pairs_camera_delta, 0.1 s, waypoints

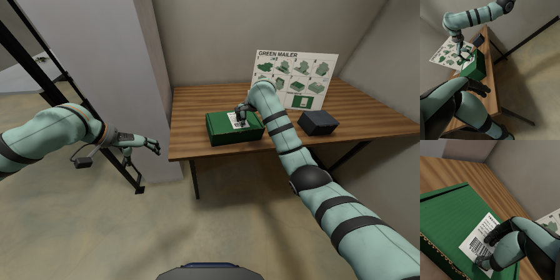R 137 -82 629, 1 73 68, -19 -67 72, 27, tips 13 19 105, 17 57 106, 3 60 105. L -216 57 456, 0 68 73, -87 36 -34, 80, tips 13 7 104, 18 -86 105, 3 -85 105. Base. Head 0 34. Camera 1280, 0 -68 -73

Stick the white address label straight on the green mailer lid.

R: position x=+0 y=+0 z=+6 rotation rx=+6.0 ry=-0.7 rz=+0.7 grip=-11 thumb thumb_x=+1 thumb_y=+9 thumb_z=-2 index index_x=+0 index_y=-10 index_z=-2 middle middle_x=+0 middle_y=-6 middle_z=+0 | L: position x=+1 y=+0 z=+0 rotation rx=-0.1 ry=+0.1 rz=-0.1 grip=-1 thumb thumb_x=+0 thumb_y=+0 thumb_z=+0 index index_x=+0 index_y=+0 index_z=+0 middle middle_x=+0 middle_y=+0 middle_z=+0 | base forward=+0 left=+1 turn_left=+0.0 | head pan=+0.4 tilt=+0.0
